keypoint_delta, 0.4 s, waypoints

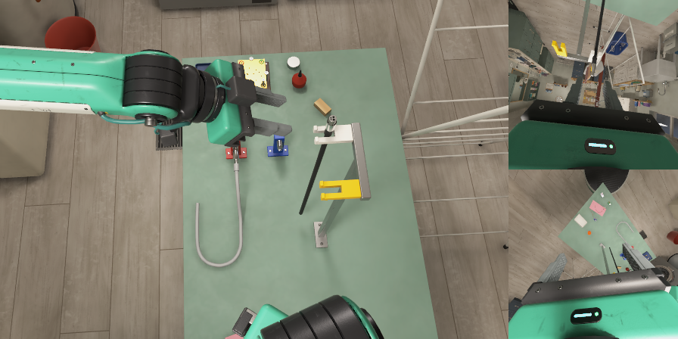R 43 566 -4, 0 100 0, -86 0 51, 110. L 35 665 340, 79 60 12, -15 0 99, 40. Camera 2090, 0 94 35, 100 0 0

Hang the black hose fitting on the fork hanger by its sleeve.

R501501501 L490489499499501500499501500
